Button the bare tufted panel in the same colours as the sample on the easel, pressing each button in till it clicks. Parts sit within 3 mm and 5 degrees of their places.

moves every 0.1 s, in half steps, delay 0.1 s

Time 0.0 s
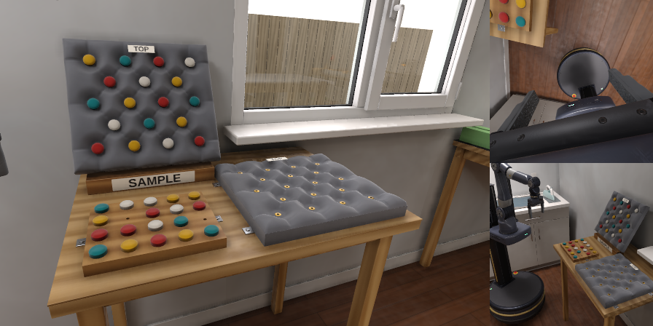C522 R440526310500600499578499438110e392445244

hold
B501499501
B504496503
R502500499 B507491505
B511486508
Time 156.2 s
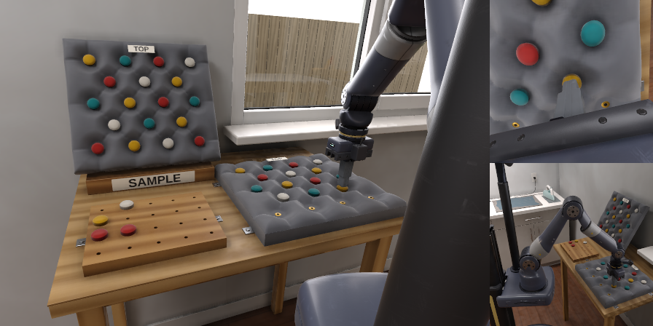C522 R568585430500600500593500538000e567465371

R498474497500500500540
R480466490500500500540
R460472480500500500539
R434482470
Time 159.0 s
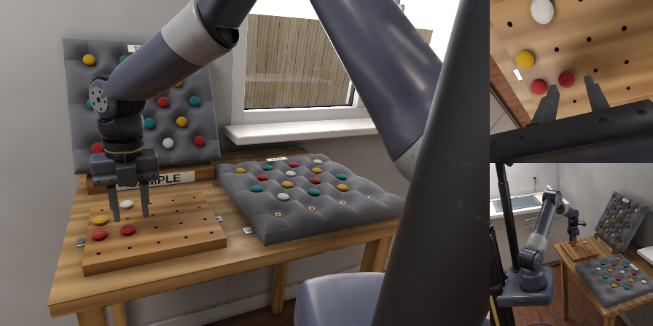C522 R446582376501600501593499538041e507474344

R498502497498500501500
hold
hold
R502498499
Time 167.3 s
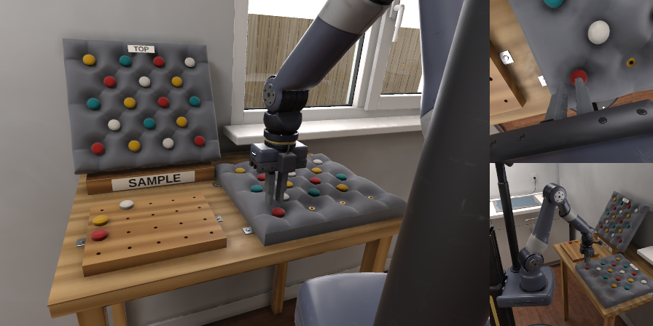C522 R517580395500600500593500538019e545455349

R408496485
R402498487
R403498485
R403498485
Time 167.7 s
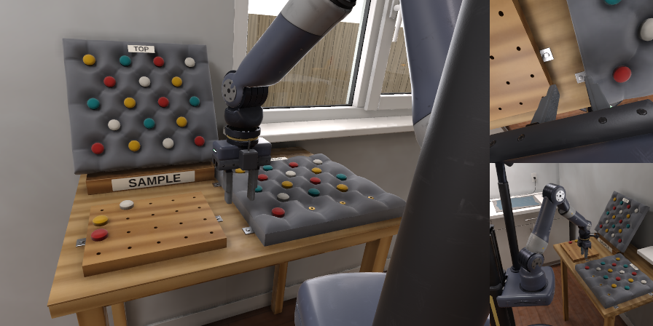C522 R494579392501600500593499538041e532459349

R402498487
R403500485
R403500485
R403498485
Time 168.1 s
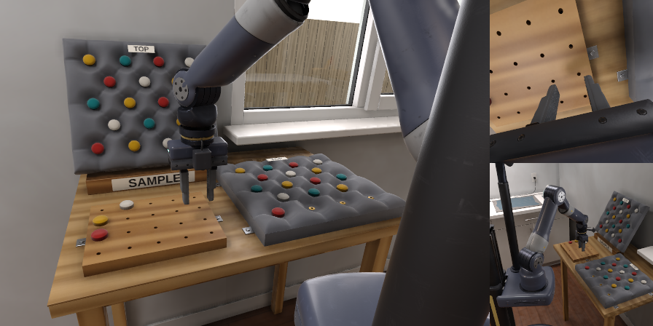C522 R475579389501600500593499538041e524463349

R403498485
R402498487
R405502487
R405506487
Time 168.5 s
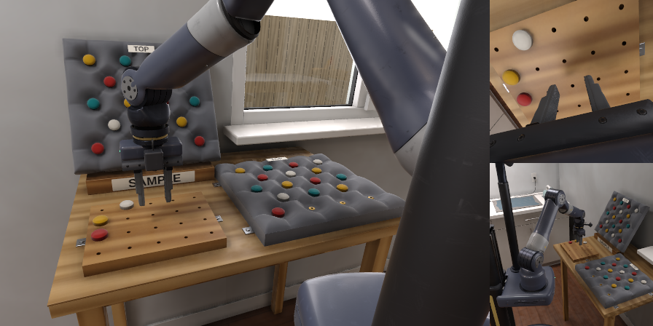C522 R451579386501600500593499538041e509474348

R412512487
R420516488
R443514491
R464510495
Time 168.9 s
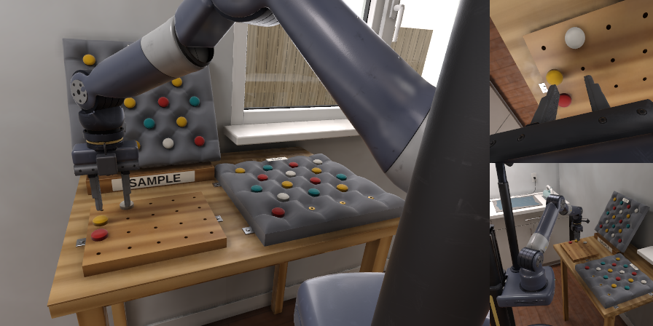C522 R432582383501600500593499538041e498485348

R483504498
hold
hold
hold
R502510499
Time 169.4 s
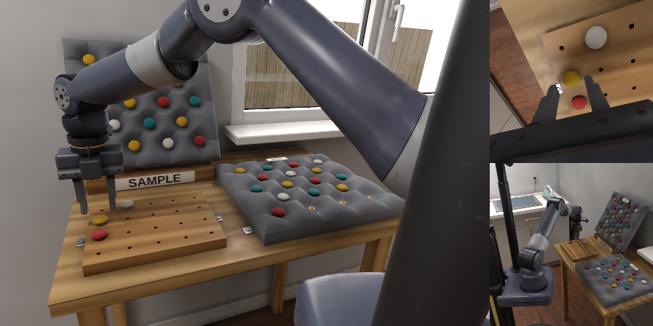C522 R428583383500600500593500538041e497487348

R502522499
R502526499
R502522499
R503516498
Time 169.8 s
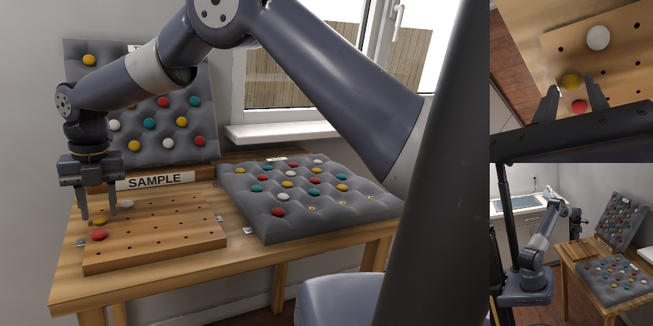C522 R428587383500600500593500538041e496489349

R502508499
R502502499
hold
hold
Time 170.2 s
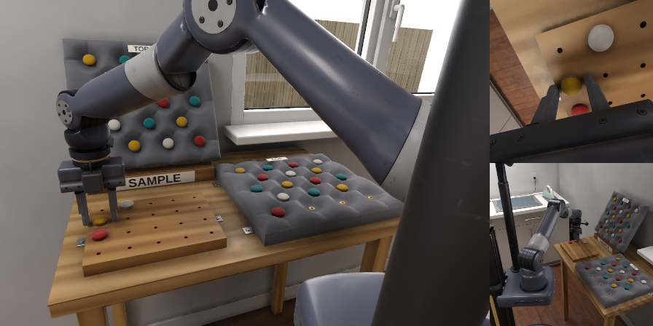C522 R428589383500600500593500538041e495490349

R503498500500500500480
hold
hold
R502498499
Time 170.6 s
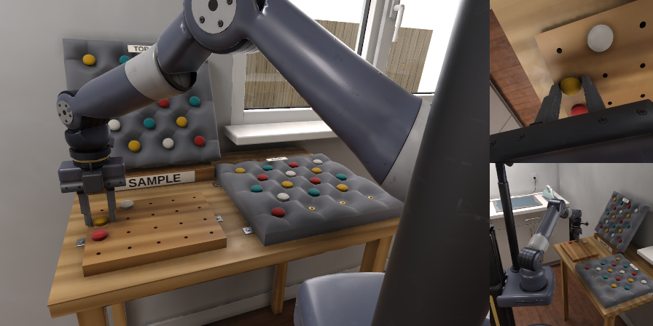C522 R429589383500600500593500538030e495490349

R502496499
R502484499
R502470499
R502454499
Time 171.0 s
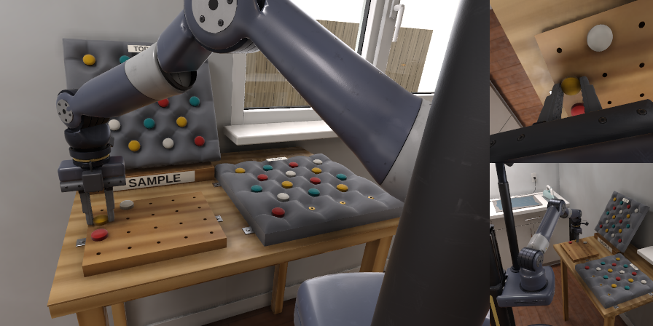C522 R428587383500600500593500538028e496489349

R506444501
R525448503
R549460508
R575472513
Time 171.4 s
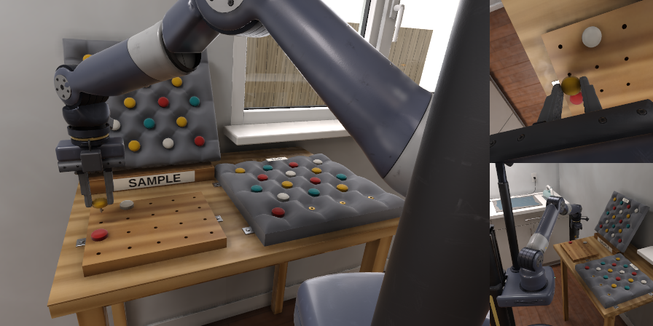C522 R430578383500600500593500538028e499484348

R595484516
R607492519
R610496519
R610498519
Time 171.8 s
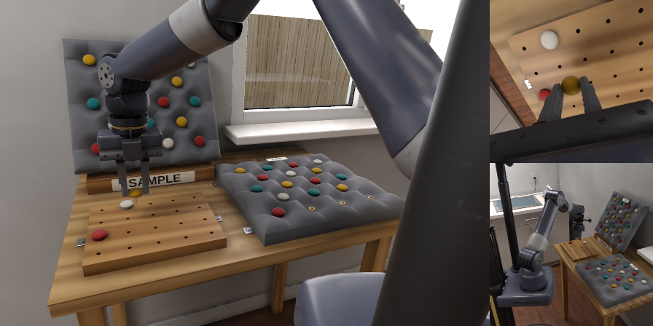C522 R452574387500600500593500538028e515469348

R610500519
R609500518
R610498519
R610498519
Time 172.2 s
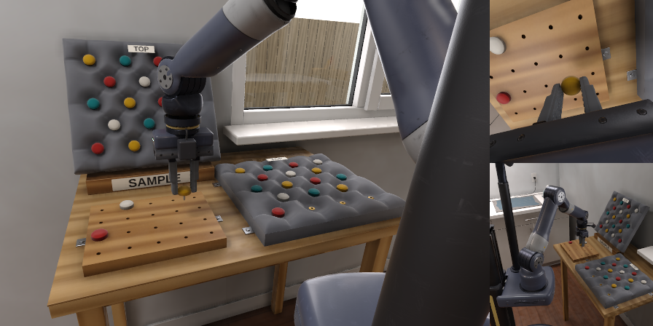C522 R476574391500600500593500538028e528461348

R610500519
R610500519
R609498520
R610498519
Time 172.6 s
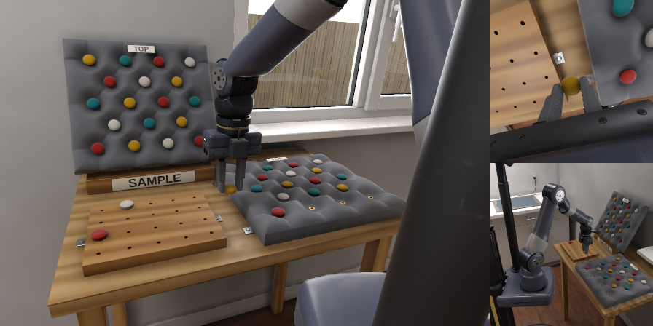C522 R497574395500600500593501538028e537457348

R612498518
R610498519
R609500520
R602500518
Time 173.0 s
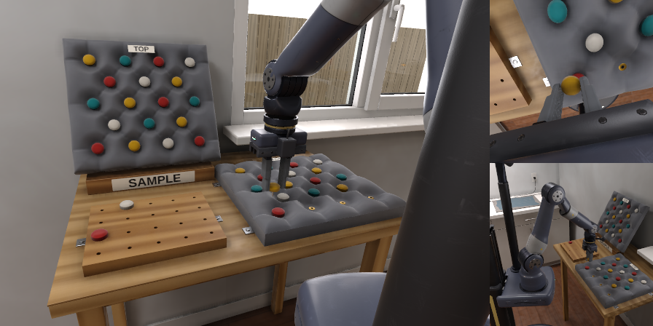C522 R524574400499600500593501538028e551453348

R591498517502500499500
R567498512
R542500506
R520500503
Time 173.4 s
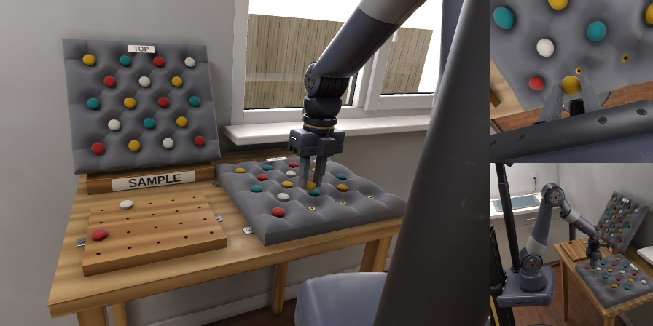C522 R540574403499600500593501538028e556452348

hold
hold
hold
hold
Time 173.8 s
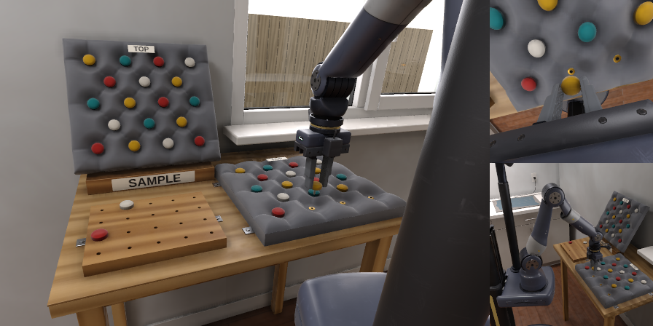C522 R543574403500600500593500538028e557452348

hold
R500500500
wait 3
R502522499
R502546499
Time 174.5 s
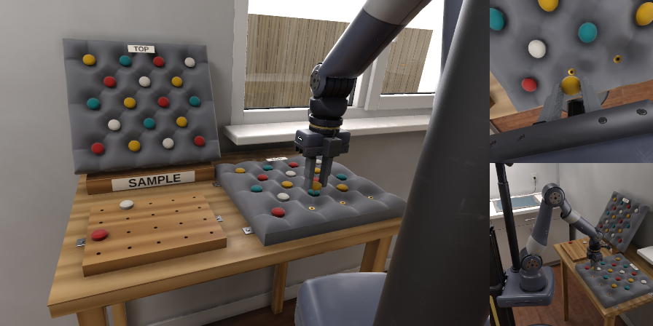C522 R542574403500600500593500538028e557453350

R503546500
R502534499
R502522499
R502514499
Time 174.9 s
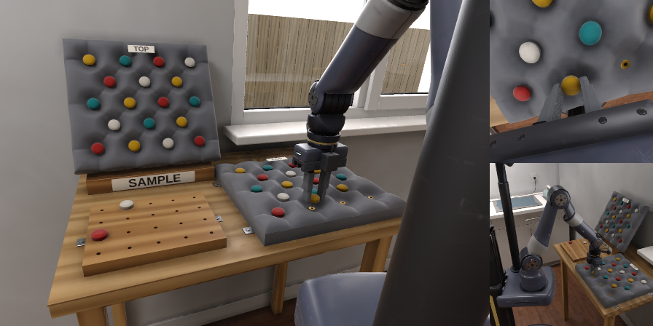C522 R543583403500600500593500538028e555455355

R502506499
hold
hold
R500500500500500500510
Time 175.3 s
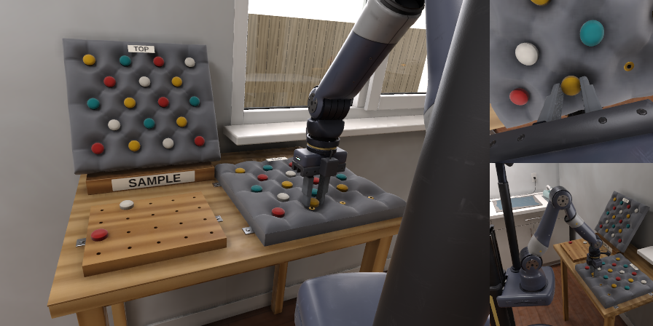C522 R543585403500600500593500538028e555456357

R500500500500500500506
hold
hold
R500498500
R500494500
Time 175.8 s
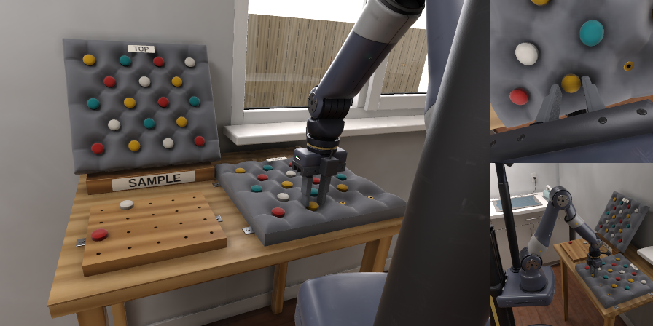C522 R543585403500600500593500538034e555456357

R502492499500500500466
hold
R502498499
hold
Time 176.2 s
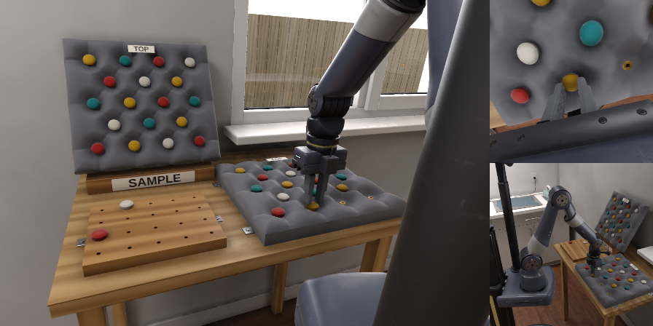C522 R543584403500600500593500538012e555456356

hold
hold
R502504499
R502512499
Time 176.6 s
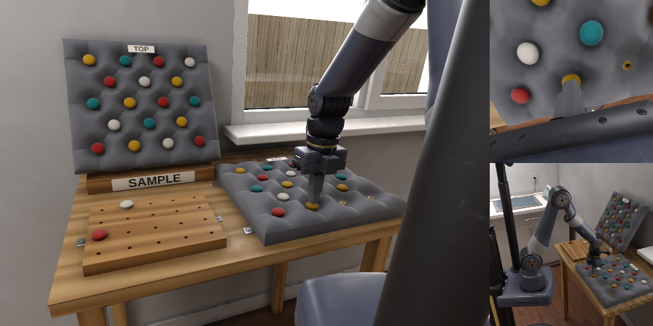C522 R542584403500600500593500538000e555456356

R502514499
R502514499
R502514499
hold
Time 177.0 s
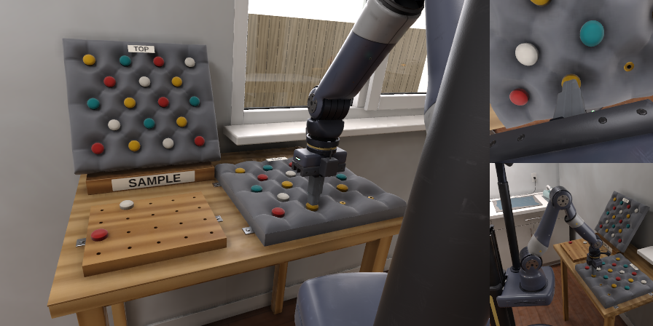C522 R543585403500600500593500538000e555456357

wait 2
R500494497
R496476498500500500540
R479468499500500500540
R458474497500500500540
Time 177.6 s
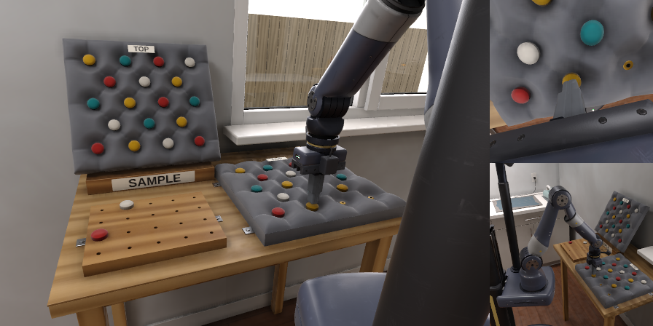C522 R542582403500600500593500538004e554455354

R432482496501500502533
R414488495
R404494495
R401498495
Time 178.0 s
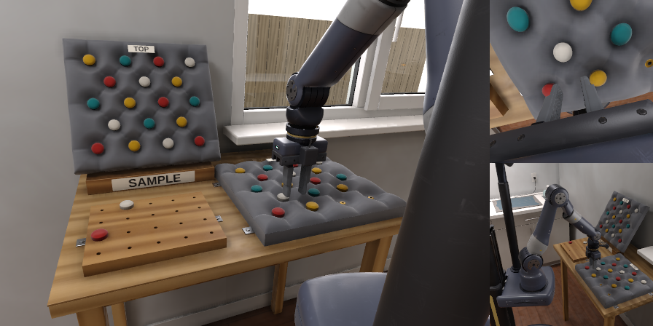C522 R528579403500600500593500538035e550455352

R401500495
R401500495
R399498496
R401498495
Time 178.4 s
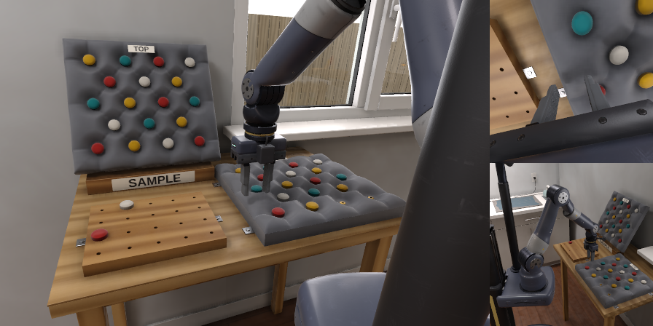C522 R503579402500600500593499538041e536460354

R400500493
R401500495
R399498496
R404498495
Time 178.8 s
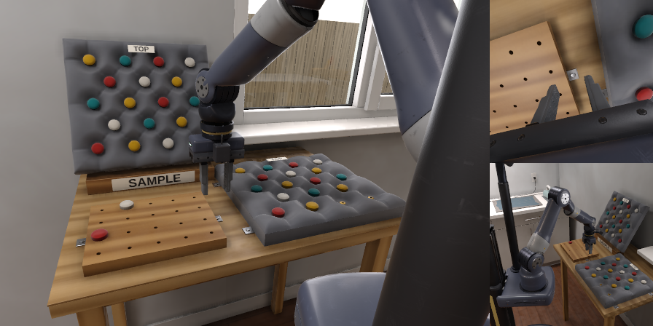C522 R483579401500600500593499538041e527464355

R404498495
R401498495498500501500
R398502495
R404506495
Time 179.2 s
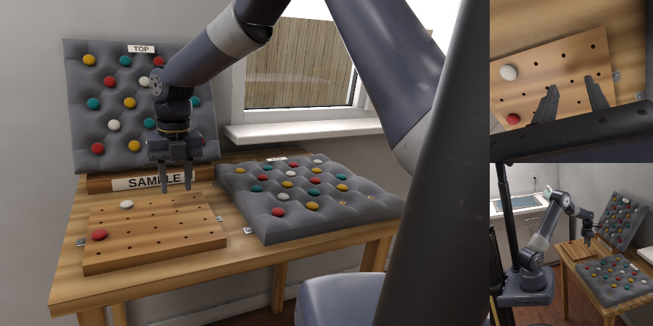C522 R458579401501600500593500537041e512476356

R409510496
R419514496
R439514496
R463512498
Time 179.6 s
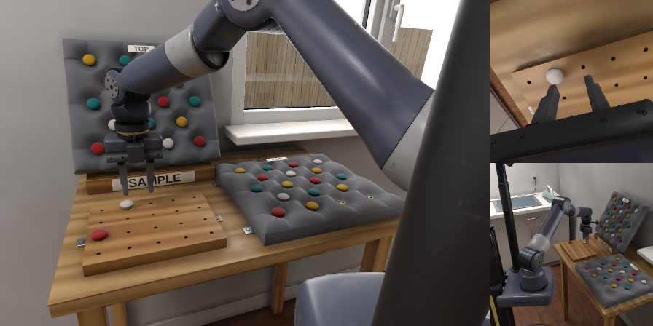C522 R441581400501600500593500538041e504485357

R484504499
R497500500
hold
hold
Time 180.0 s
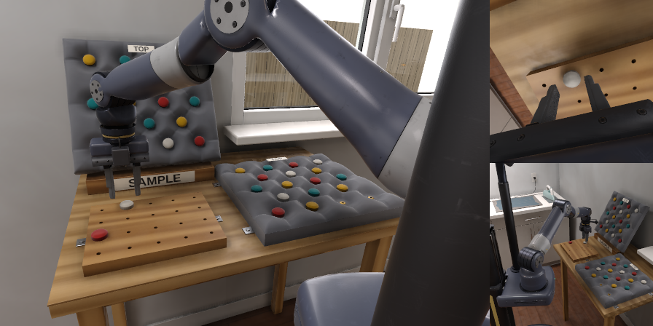C522 R435583400500600500593500537041e500490357

hold
hold
R503498498
R504496499
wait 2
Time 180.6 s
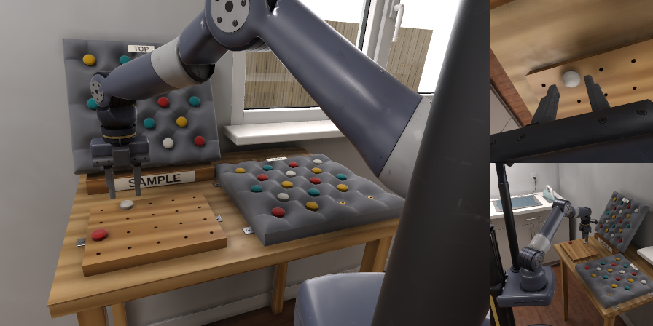C522 R436583400500600500593500537041e501489357

hold
R502510499
R500522497
R500526497
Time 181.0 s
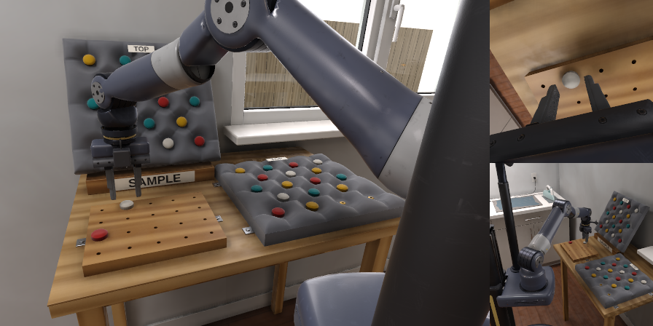C522 R436585400500600500593500537041e500491357

R502522499
R504516499
R503510498
R502502499
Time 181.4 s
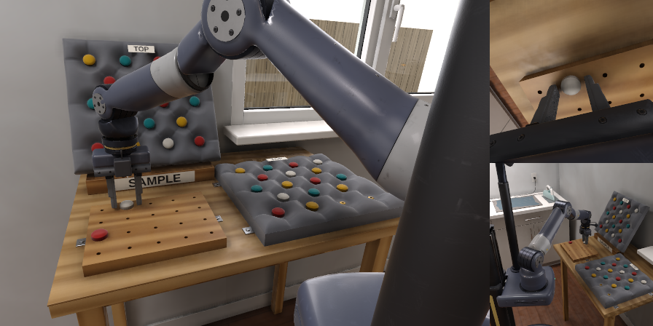C522 R436589400500600500593500538041e499492358

hold
hold
R502498499500500500480
hold
hold
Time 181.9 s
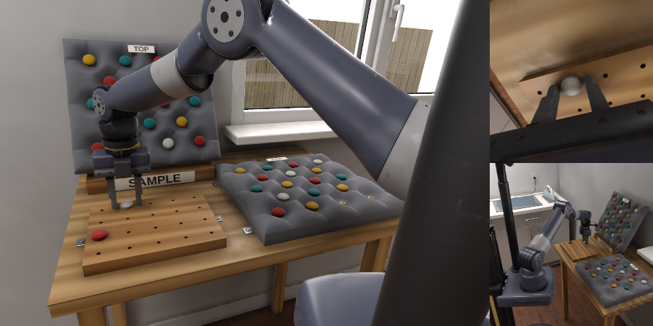C522 R436589400500600500593500538036e499492358

hold
R502496499
R502486499500500500492
R502470499
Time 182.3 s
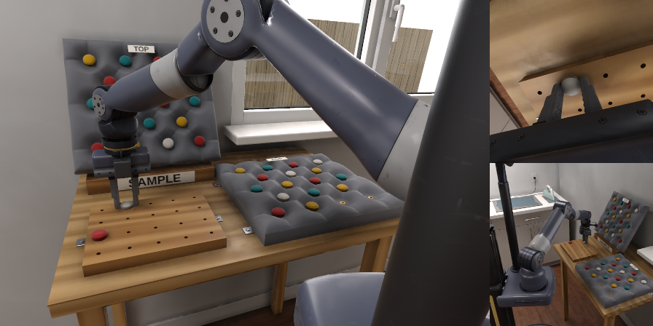C522 R436589400500600500593500538028e499492358

R503454498
R507444500
R524446502
R548458504
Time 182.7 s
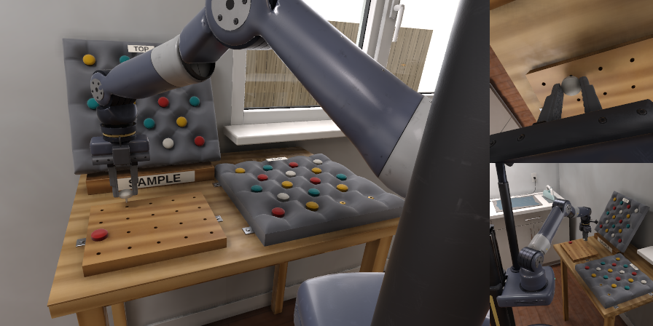C522 R436581400500600500593500537028e501488356

R578472506
R597484509
R607492509
R610498509
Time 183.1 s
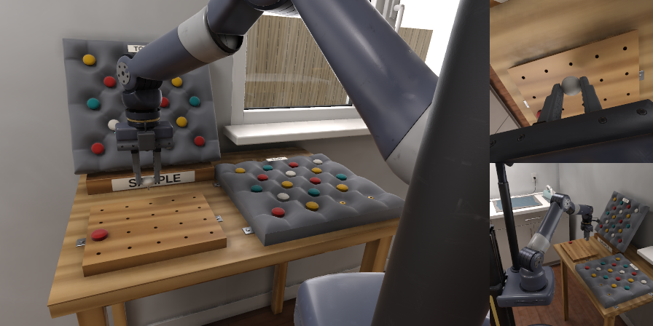C522 R454574402500600500593500538028e515473355

R613498510
R612498508
R613498510502500499500
R611500511
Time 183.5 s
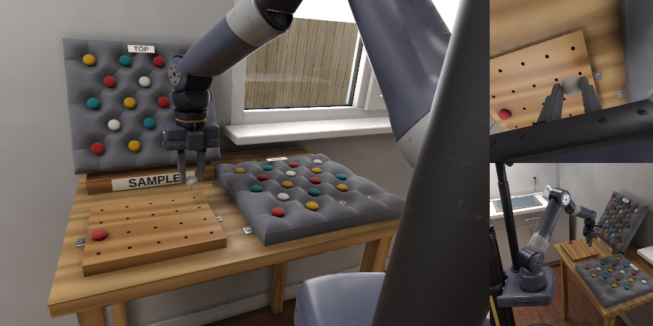C522 R475574403500600499593500538028e525466355

R611500511
R613498510
R613498510
R613498510
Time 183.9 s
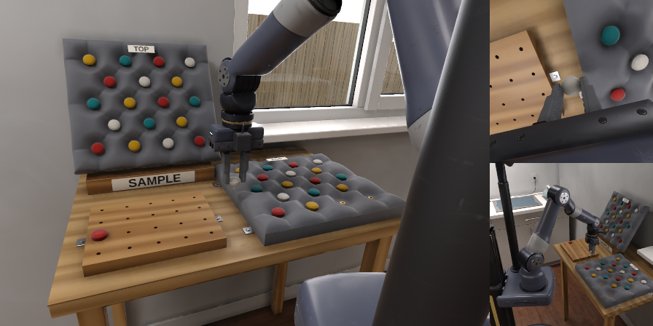C522 R503574406500600500593500538028e540458353

R610498509
R610500509
R611500511
R611498511
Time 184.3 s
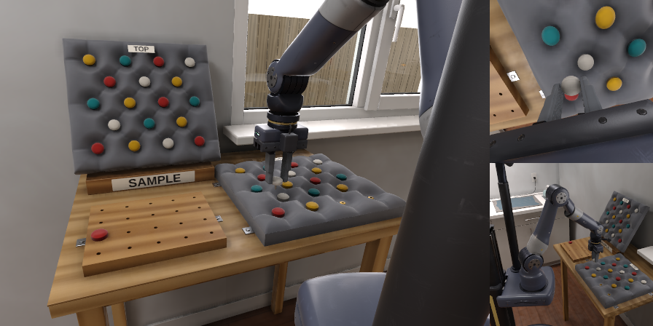C522 R524574408500600500593500538028e549455353

R610498509
R608500510
R603498510
R592498508
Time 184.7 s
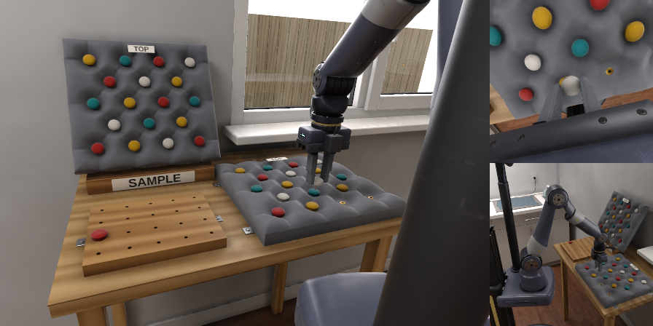C522 R550574410499600500593501538028e561454353

R569500505
R544500505
R518500501
hold
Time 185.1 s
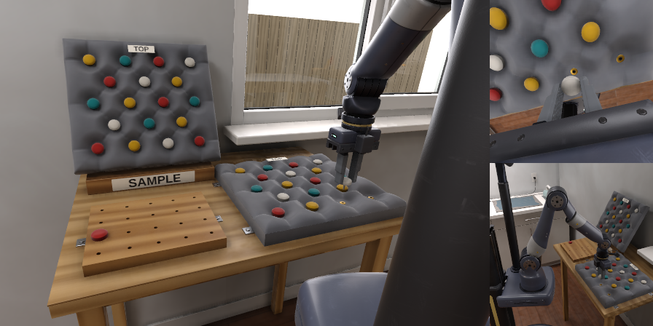C522 R563574411500600500593501538028e565454353

R502498499
hold
R500502500
R500524500
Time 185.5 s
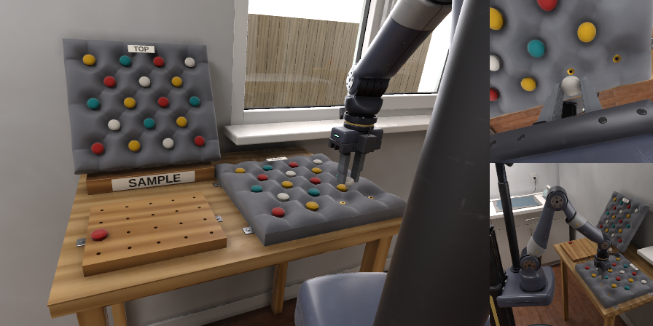C522 R564574411500600500593500538028e565454353

R500544500
R502544499
R502534499
R500522497
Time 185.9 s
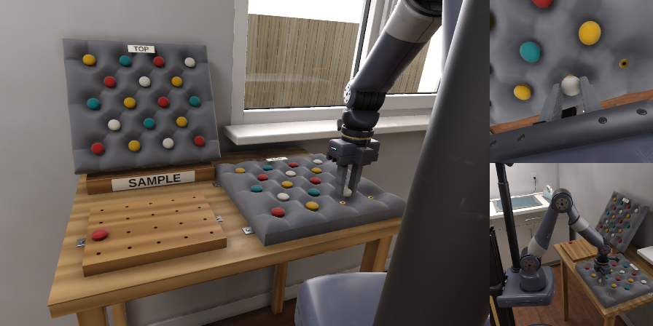C522 R564583411500600499593500538028e565457360

R499514498
hold
hold
R502498499
